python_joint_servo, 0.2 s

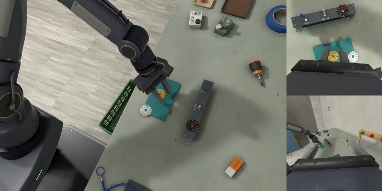R joints -9 -3 -5 135 92 46 43, 383 -38 337, 48 86 -15, 88 -48 3, 110. L joints -86 -41 -119 109 -51 28 152, 407 464 33, 47 -14 -87, -28 -96 0, 32. Torso joints 494. Camera 516 232 677, -25 29 -93, 88 46 -9
right.servo_j([-0.157, -0.048, -0.085, 2.353, 1.612, 0.808, 0.751])
right.gripper.move(0.110)
left.servo_j([-1.508, -0.722, -2.075, 1.896, -0.895, 0.485, 2.650])
left.gripper.move(0.032)
torso.move(0.494)

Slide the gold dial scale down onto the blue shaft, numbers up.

left.servo_j([-1.533, -0.741, -2.118, 1.896, -0.924, 0.452, 2.663])
